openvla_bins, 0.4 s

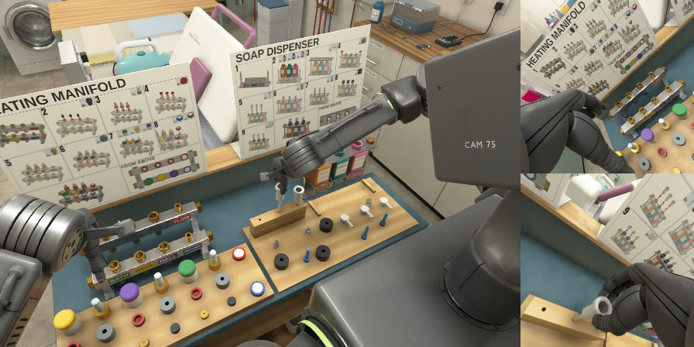R 52 31 862, -1 72 69, -21 -68 70, 23, tips 12 20 104, 20 54 106, 5 57 105, -8 34 53, -18 33 48. L -265 125 534, -1 72 69, 45 62 -64, 81, tips 13 10 103, 18 -89 104, 3 -90 105, -11 -90 102, -24 -88 86. Base. Camera 794, 1 -72 -69

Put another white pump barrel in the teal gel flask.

146 71 98 128 128 128 24 129 132 127 128 126 127 128 126 127 128 128 126 128 128 126 128 128 128 128 128 128 255 128 128 128 128 128 128 128 128 128 128 128 128 128 128 128 128 128 128
